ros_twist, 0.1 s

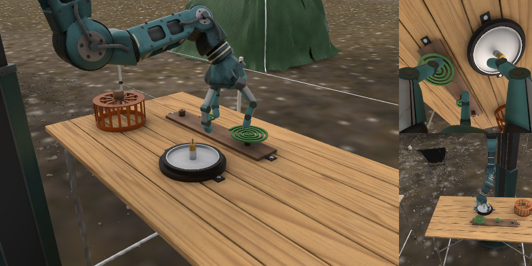R 378 248 97, -1 0 -100, -100 6 1, 95, tips 0 -56 152, 48 28 153, -48 28 153. Base. Camera 453 -519 411, -16 90 -41, 98 17 0

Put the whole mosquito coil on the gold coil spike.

twist: {linear: {x: 0.146, y: 0.140, z: -0.075}, angular: {x: 0.00, y: -0.03, z: -0.04}}
gripper: {position: 0.127}
thumb: {thumb_x: 0.000, thumb_y: -0.056, thumb_z: 0.006}
index: {index_x: 0.046, index_y: 0.025, index_z: 0.001}
middle: {middle_x: -0.046, middle_y: 0.025, middle_z: 0.001}
cmd_vel: {linear: {x: 0.000, y: 0.000}, angular: {z: 0.00}}
